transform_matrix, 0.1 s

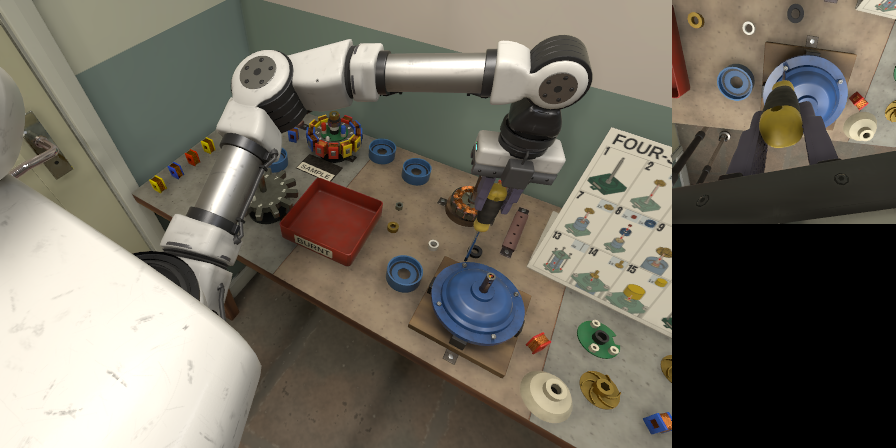R 683 -262 1045, -1 1 -100, 34 -94 -1, 30. Base. Camera 199 -266 1499, 54 34 -77, 53 -85 -1
matrix: 0.939 0.344 -0.007 0.683 0.344 -0.939 0.011 -0.262 -0.003 -0.012 -1.000 1.045; gripper: 0.030
base: 0.000 0.000 0.000

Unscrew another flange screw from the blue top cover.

matrix: 0.990 -0.143 -0.011 0.678 -0.142 -0.990 0.009 -0.255 -0.012 -0.008 -1.000 1.046; gripper: 0.020
